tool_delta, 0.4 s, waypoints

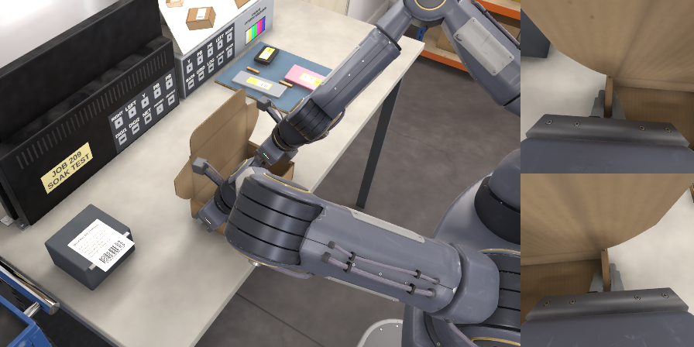R 19 854 832, -45 84 30, 55 0 84, 9. L -96 853 656, -47 83 29, 54 1 84, 9. Base. Camera 875, 2 74 68, 100 -3 0

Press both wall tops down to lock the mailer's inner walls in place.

R499500501500500500517 L500501501501500500517
